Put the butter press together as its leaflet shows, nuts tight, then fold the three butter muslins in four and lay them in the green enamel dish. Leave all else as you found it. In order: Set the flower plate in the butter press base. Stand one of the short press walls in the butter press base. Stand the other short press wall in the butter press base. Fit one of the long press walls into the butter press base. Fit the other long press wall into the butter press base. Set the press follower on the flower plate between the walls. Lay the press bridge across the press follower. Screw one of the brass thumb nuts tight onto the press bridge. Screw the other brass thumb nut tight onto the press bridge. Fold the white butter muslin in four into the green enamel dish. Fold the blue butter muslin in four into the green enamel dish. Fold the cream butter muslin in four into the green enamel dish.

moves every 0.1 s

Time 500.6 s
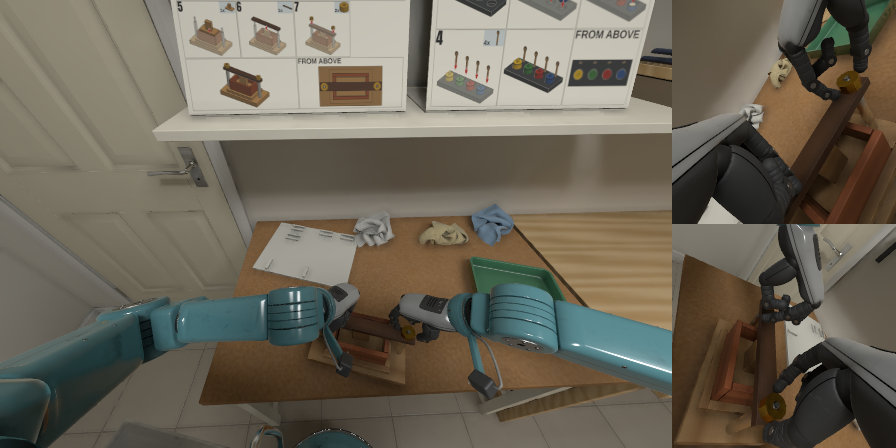C543 R537619298500600500426500567018t506523625i525568625m507544573e621566251 L503621304501600500444501417000t521456580i519463619m506456575e418594287 E511543

Rt492510500i507491500
Rt502511499i498490498
Rt509513499i493488497
Rt511508500
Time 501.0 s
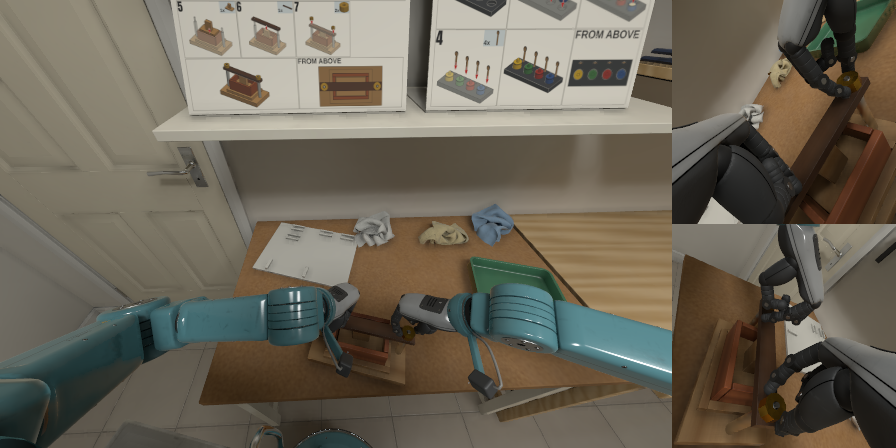C543 R537619298500600500426500567001t500535625i530558624m507544573e621566251 L503621304501600500444501417000t521456580i519463619m506456575e418594287 E511543

Ri495493498
Rt510504499i495493497
Rt511505499i494494497
Rt512505498i493494497
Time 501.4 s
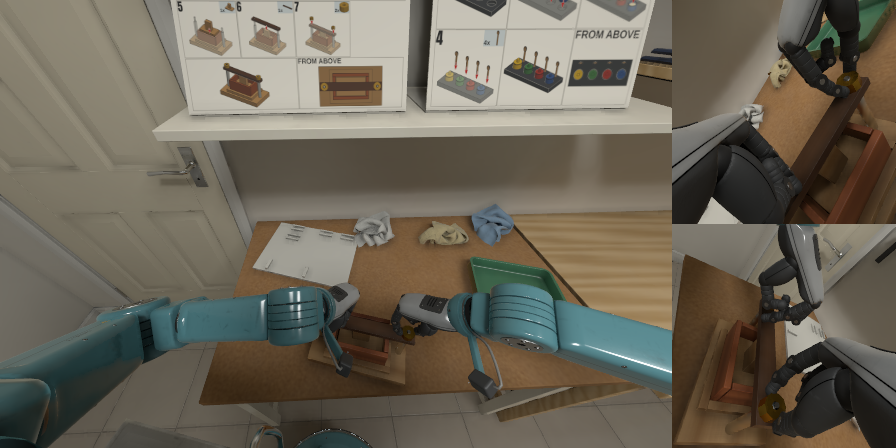C543 R537619298500600500426499567004t503533625i528559625m507544573e621566251 L503621304501600500444501417000t521456580i519463619m506456575e418594287 E511543

Rt512506498i492494497
Rt513507498i492493497 Li498494503
Rt514508498i493492497
Ri495491497
